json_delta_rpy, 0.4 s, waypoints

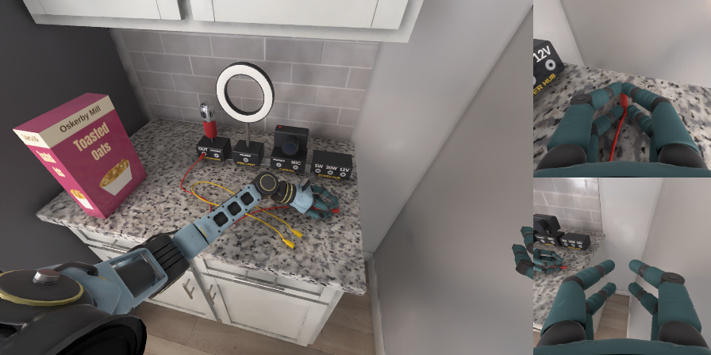R 496 -283 222, 89 31 -32, 35 -93 7, 18, tips 19 -17 131, 19 17 131, -19 17 131, -19 -17 131. L 606 51 28, 42 -81 -40, -89 -45 -1, 0, tips 18 5 131, 19 -7 132, -19 -5 131, -19 14 132. Base. Camera 125 35 554, 66 32 -68, 43 -90 0

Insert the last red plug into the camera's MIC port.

{"right": {"position": {"x": 1.7, "y": 0.4, "z": -0.6}, "thumb": {"thumb_x": 0.0, "thumb_y": -0.4, "thumb_z": 0.1}, "index": {"index_x": 0.0, "index_y": 0.4, "index_z": 0.1}, "middle": {"middle_x": 0.0, "middle_y": 0.4, "middle_z": 0.1}, "ring": {"ring_x": 0.0, "ring_y": -0.4, "ring_z": 0.1}}, "left": {"position": {"x": 3.0, "y": 3.4, "z": 30.7}, "rotation": {"roll": 0.2, "pitch": 0.2, "yaw": 2.4}, "thumb": {"thumb_x": 0.0, "thumb_y": -4.0, "thumb_z": -1.6}, "index": {"index_x": 0.0, "index_y": 6.5, "index_z": -2.7}, "middle": {"middle_x": 0.0, "middle_y": 4.6, "middle_z": -1.5}, "ring": {"ring_x": 0.0, "ring_y": -8.9, "ring_z": -2.4}}}
